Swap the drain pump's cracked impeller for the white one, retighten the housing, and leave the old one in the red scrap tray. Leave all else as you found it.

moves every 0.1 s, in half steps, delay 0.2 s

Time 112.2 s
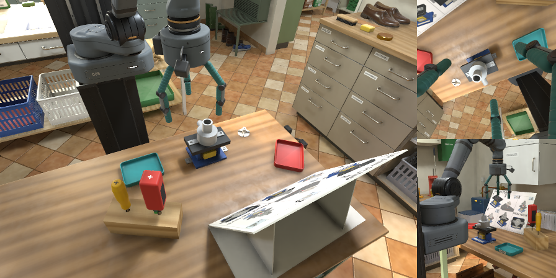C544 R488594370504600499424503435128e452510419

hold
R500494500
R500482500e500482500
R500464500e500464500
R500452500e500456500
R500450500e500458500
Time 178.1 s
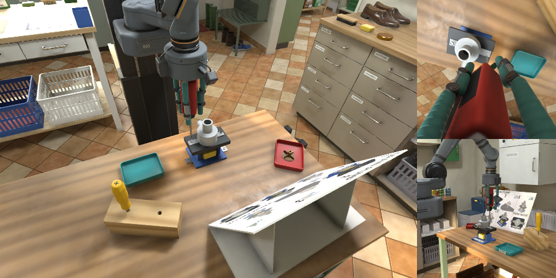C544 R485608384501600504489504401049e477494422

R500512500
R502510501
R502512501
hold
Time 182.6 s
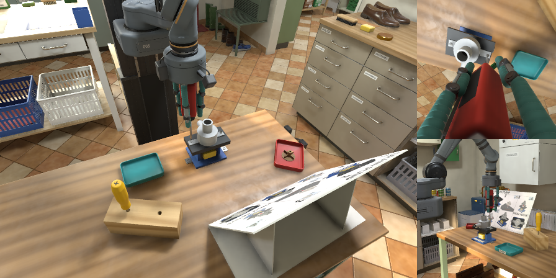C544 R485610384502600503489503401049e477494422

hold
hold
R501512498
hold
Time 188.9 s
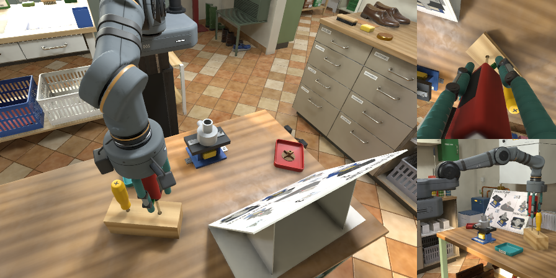C544 R467622323502600504491505401049e459537377

R500538500
R500526500498500499510
R500512500
hold
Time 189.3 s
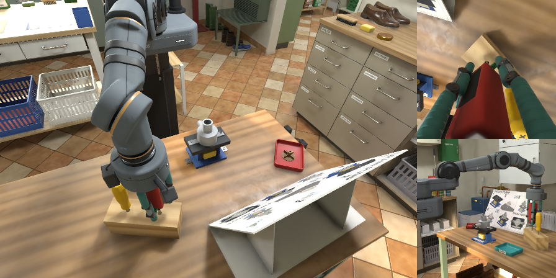C544 R467632323502600504491505401049e460542377

hold
R499500502
R500502507496500502500
R502500516492500504500
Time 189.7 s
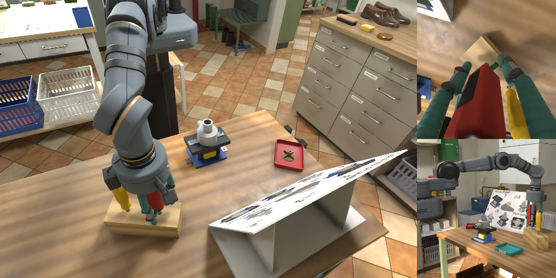C544 R467633323503600504491504401059e460542377

R504498515
hold
hold
R499502502502500501478
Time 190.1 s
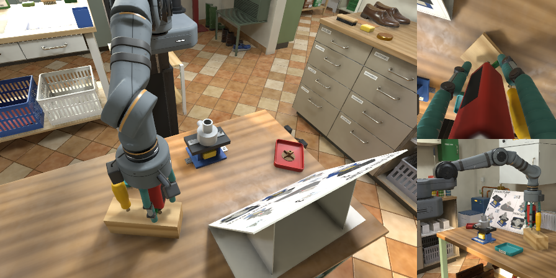C544 R467632326501600500491500400060e462536380

hold
hold
hold
R499500502500500500500
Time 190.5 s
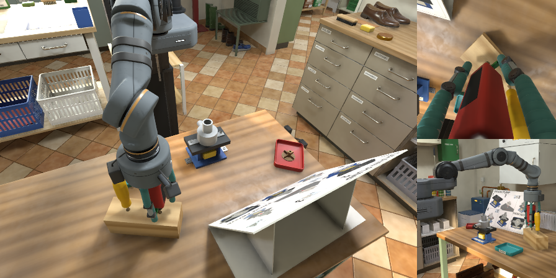C544 R467633326500600500491500400052e463536379

hold
hold
hold
R501496503
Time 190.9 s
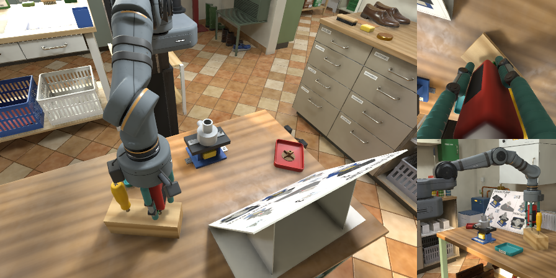C544 R467633325500600500491500400048e463536380

R500490500
R500476500
R500460500
R500444500
R500432500
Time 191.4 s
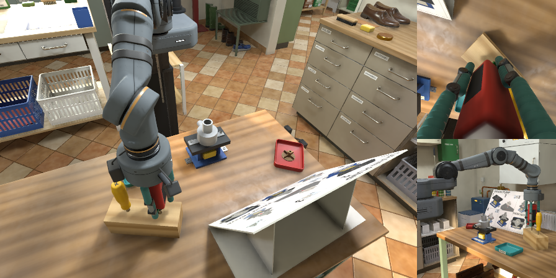C544 R467629325500600500491500400048e463533380

R501426503
R504426512
R510434536
R519444561
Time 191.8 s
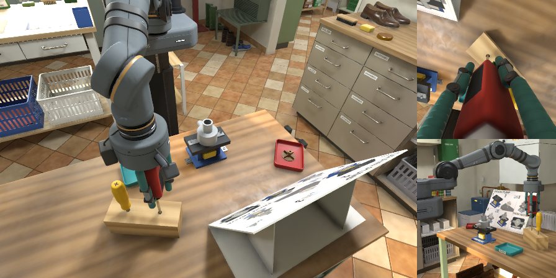C544 R467615326500600500491500400048e462524383

R526456583
R528466595
R527474600
R527480600
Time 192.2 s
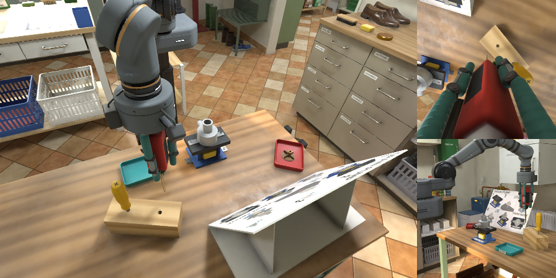C544 R472604340501600499491499400048e467508398

R529488601
R529492601
R529498597
R526502590
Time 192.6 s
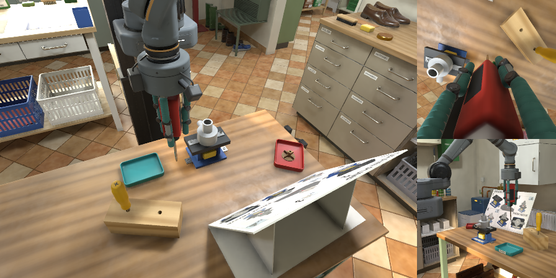C544 R478601362501600499491499400048e473496415

R521508577
R517510562
R512512544
R508510527
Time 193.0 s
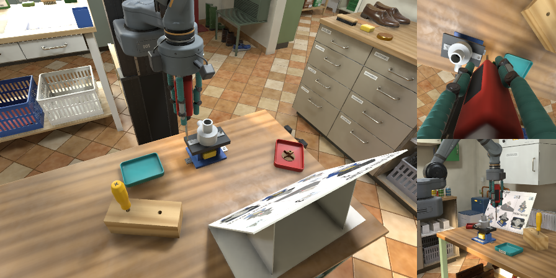C544 R484602380500600500491500400048e476491427

R503504514
hold
R500498500
hold
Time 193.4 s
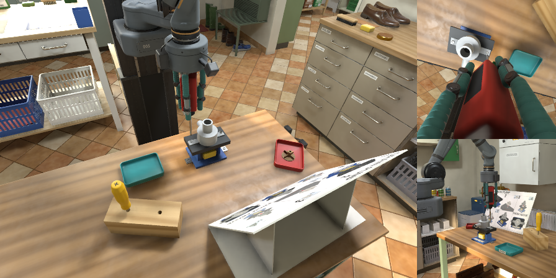C544 R485604385500600500491500400048e477491428

R500500500
R500510500
R499520502
R501520503
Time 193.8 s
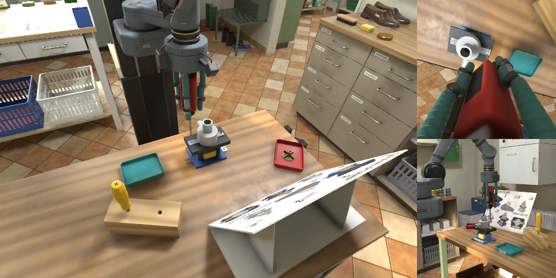C544 R485604385500600500491500400048e477491427

R502518501
R499516502
R497512501
R500510500
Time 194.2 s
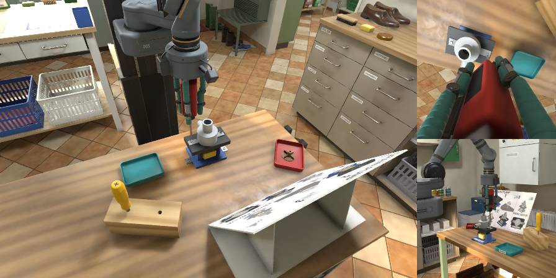C544 R485609385500600501491501400048e478493425

R500512500
hold
hold
hold
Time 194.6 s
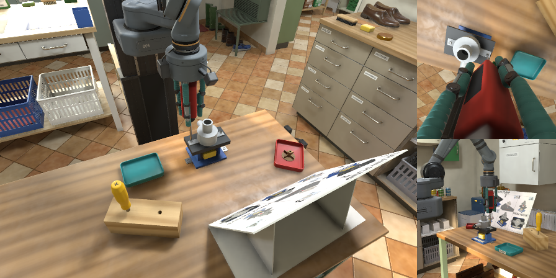C544 R485610385500600500491500400048e478493425

hold
hold
R500512500
hold
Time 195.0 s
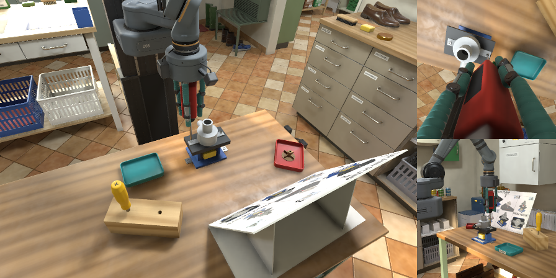C544 R485610385501600500491500400048e478494424

R500514500
hold
hold
hold
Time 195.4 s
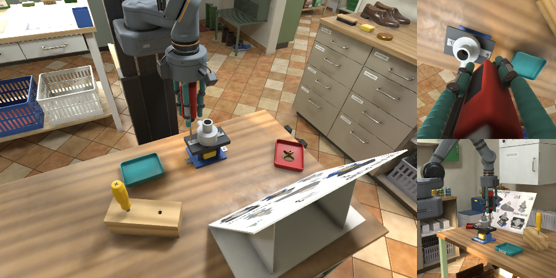C544 R485610385501600500491500400048e478494424

hold
hold
hold
hold
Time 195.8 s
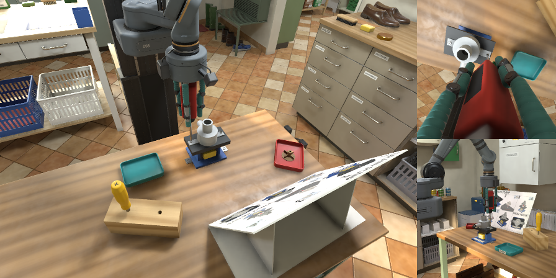C544 R485611385501600500491500400048e478494424

R501512498
hold
hold
hold
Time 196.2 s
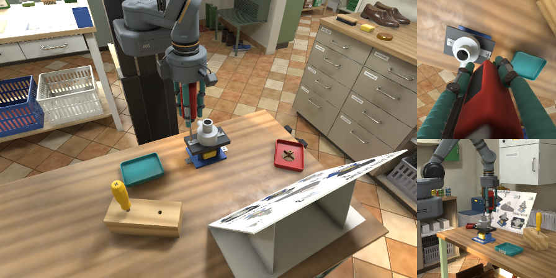C544 R485611385500600500491500400048e478494424

hold
hold
R500510500
R500512500
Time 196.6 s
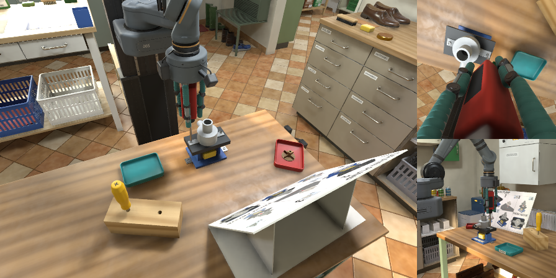C544 R485611385500600500491500400048e478494424

hold
hold
hold
hold
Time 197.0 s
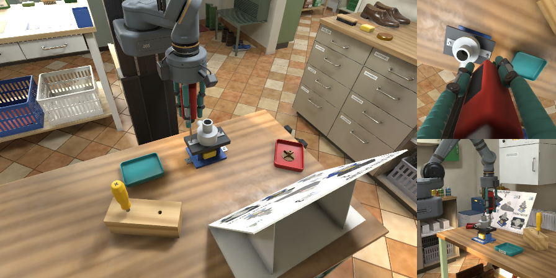C544 R485611385501600500491500400048e478494424

hold
hold
R500512500
hold
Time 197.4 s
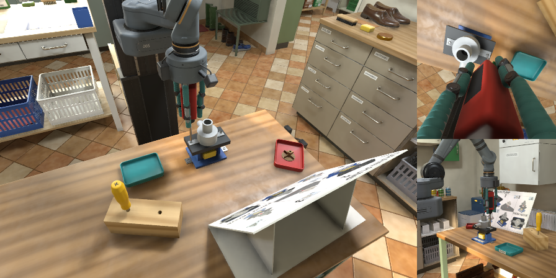C544 R485611385500600500492500400048e478494424

hold
hold
R502512501
R502514501
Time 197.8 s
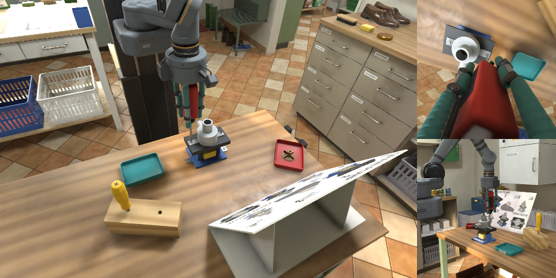C544 R485611385500600500493500400047e478494424

hold
hold
hold
R502506501500502500500
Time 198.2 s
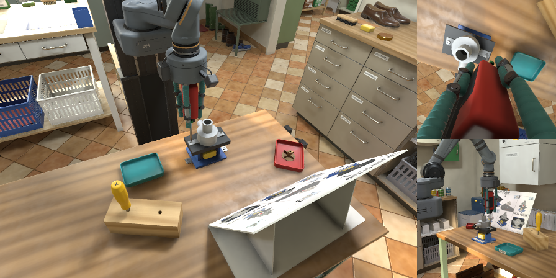C544 R485611385500600500493500400047e479494424

R502500501500498500500
R502494501
R502488501
R502474501501500498500
R499462504
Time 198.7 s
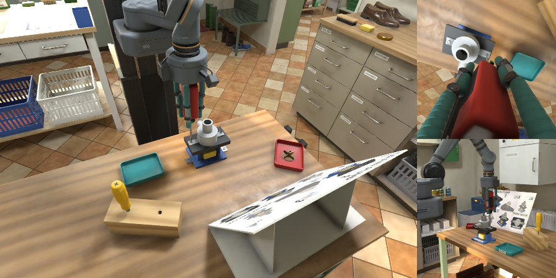C544 R485611385499600500494500400047e479493425

R495460518
R493460539
R507456555
R525456563502502501500
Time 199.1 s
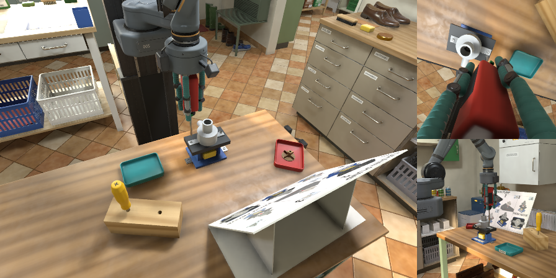C544 R485604388500600500494500400047e477489433

R548470554
R567486540502502501500
R577506518
R576520498500502500500
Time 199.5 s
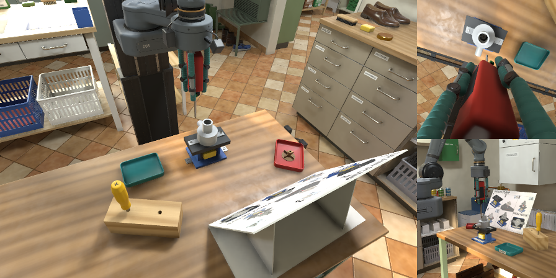C544 R492596400500600500493500400047e480486445

R562528486
R547528481499502497500
R529522481
R518514483
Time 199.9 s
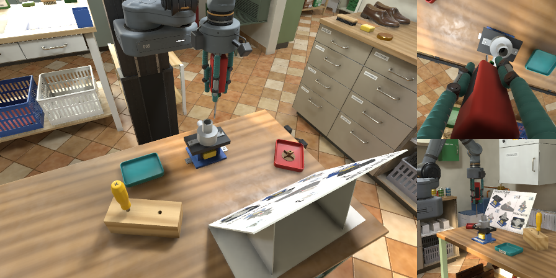C544 R507601399499600501492500400047e489490439

R508506491
hold
hold
hold
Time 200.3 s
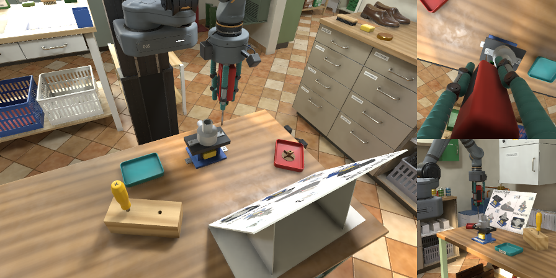C544 R511604397500600500491500400047e491492437

hold
R498512496
R496524495
R497526498
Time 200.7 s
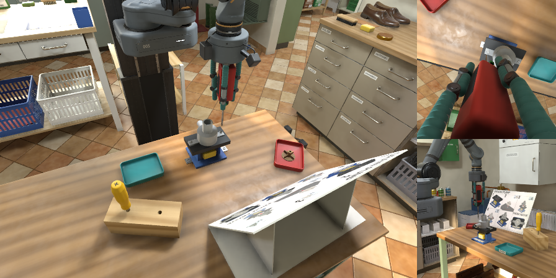C544 R510604397500600500491500400047e491492436

R498520499
R499514502
R499512502
R500512500
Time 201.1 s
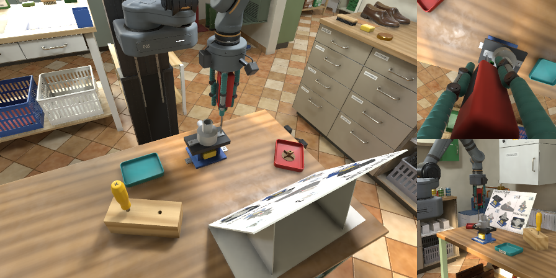C544 R510610396500600500491500400047e492494433

R500512500
hold
hold
hold
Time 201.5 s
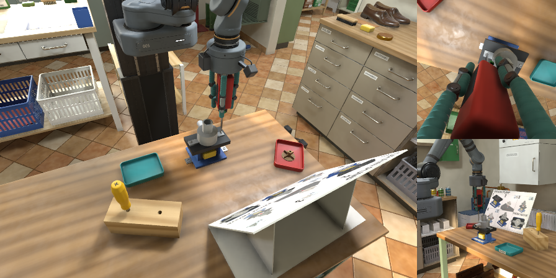C544 R510610396501600500491500400047e492494433

hold
hold
hold
R500512500
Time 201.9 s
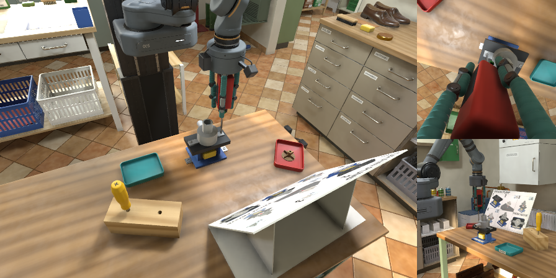C544 R510611396501600500491500400047e492495433

hold
R500514500
hold
hold
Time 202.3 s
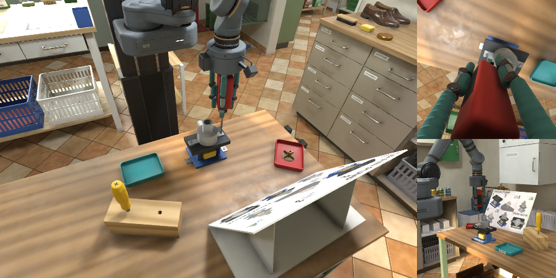C544 R510611396501600500491500400047e492495433

hold
hold
hold
hold
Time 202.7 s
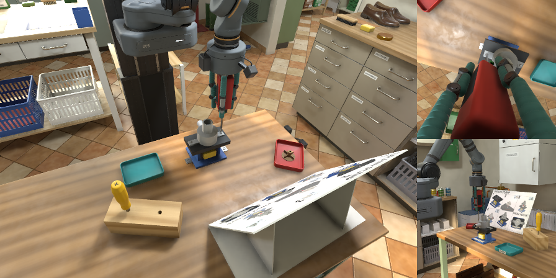C544 R510611396501600500491500400047e492495433

hold
R500512500
hold
hold
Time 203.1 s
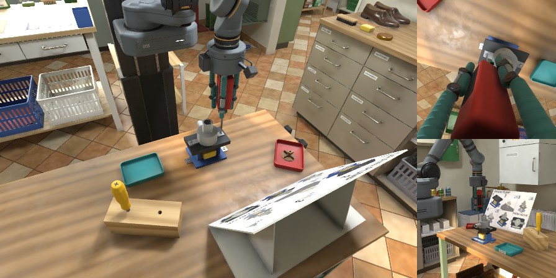C544 R510611396501600500491500400047e492495432

hold
hold
hold
hold
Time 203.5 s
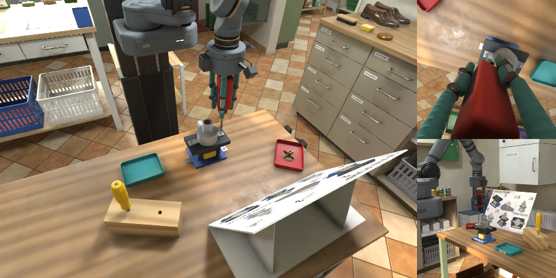C544 R510611396501600500491500400047e492495432

R500512500
hold
hold
hold
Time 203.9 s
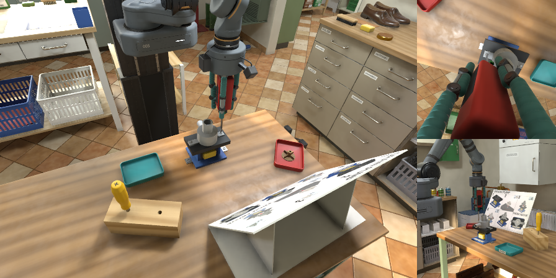C544 R510611396501600500492500400047e493495432

hold
hold
R500514500
hold
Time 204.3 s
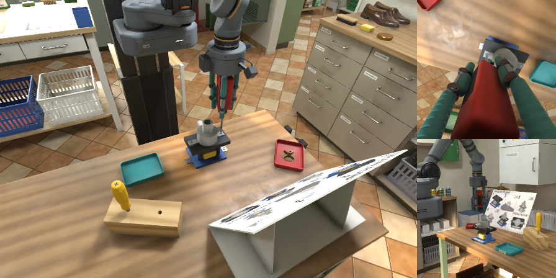C544 R510611396501600500493500400047e493495432

hold
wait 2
R500514500
hold
hold
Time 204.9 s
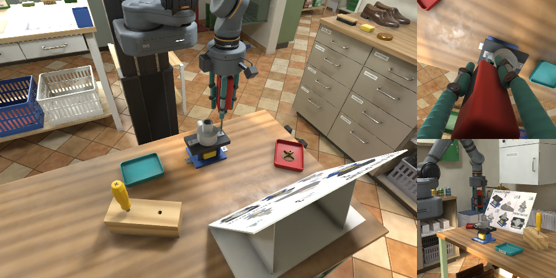C544 R510611396501600500493500400047e493495432

R500506500502502501500
R500500500502500501500
R500494500
R500486500500500500500
R500472500
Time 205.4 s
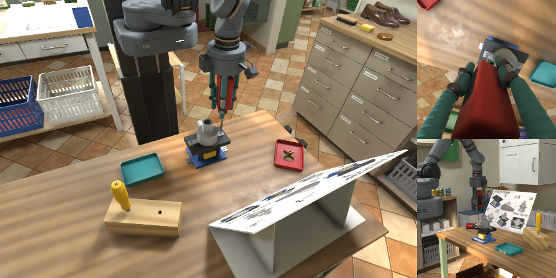C544 R510611396500600501493501400047e492495432

R501454496
R498454477500502500500
R496460452500504500500
R484468424500506500500
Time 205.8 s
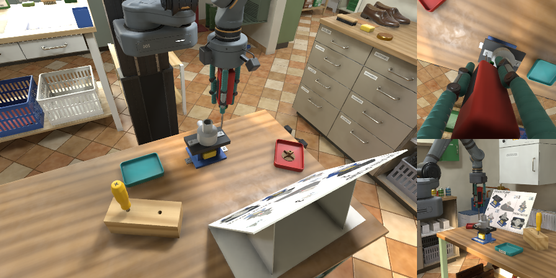C544 R510604394500600500493500400047e491492435

R467474408500508500500
R455484402501510498500
R450492402499510497500
R446498404498512499500
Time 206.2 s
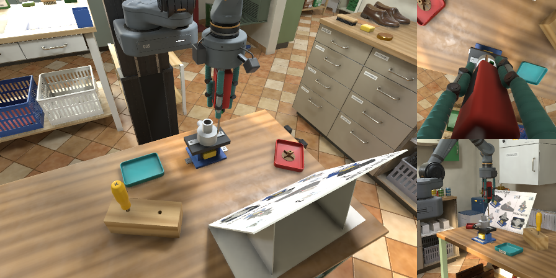C544 R503598376500600501487501401047e486496423

R445502406497512501500
R444506407498512499500
R443512409498512499500
R440518409498512499500
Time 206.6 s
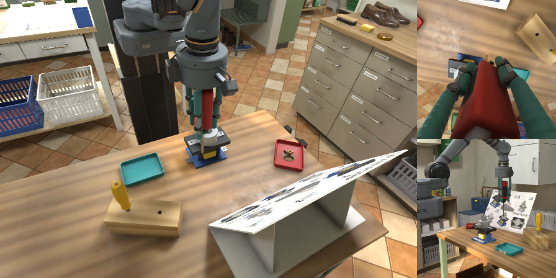C544 R491599355500600501478501402047e479503407

R438522413496510499500
R439526418496510499500
R442530428498508499500
R450532442498506499500
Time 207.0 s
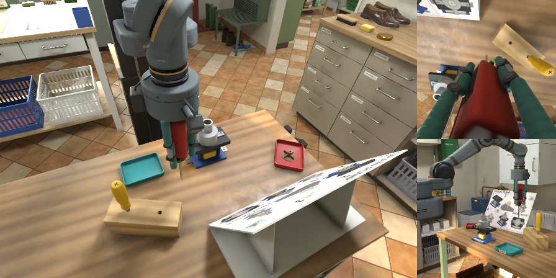C544 R478604336500600501470501405047e469515392

R458530455
R472524469496502499500
R482516483
R493508493
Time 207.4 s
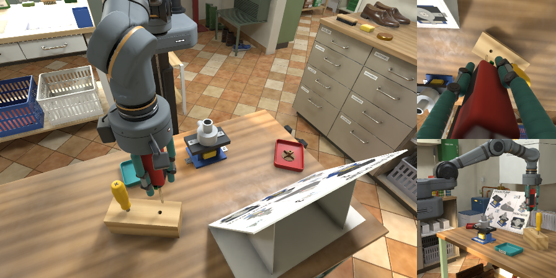C544 R468611326500600501467501406047e462526383

hold
hold
R500496500
hold
R500500500
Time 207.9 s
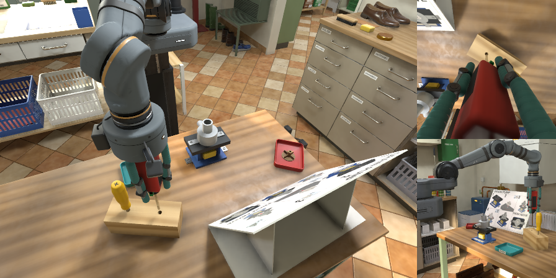C544 R467612325500600500466500406047e462527382

R501508503
R499516504
R498526503
R499532502
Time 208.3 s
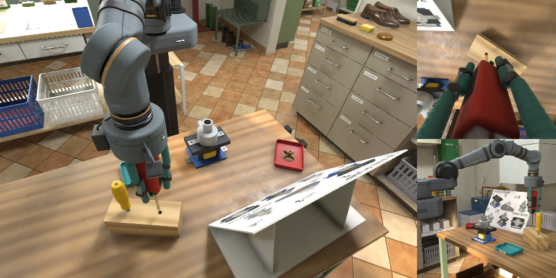C544 R467613325500600500466500406047e462527382

R500538500
R500542500
R499546502
R499546502
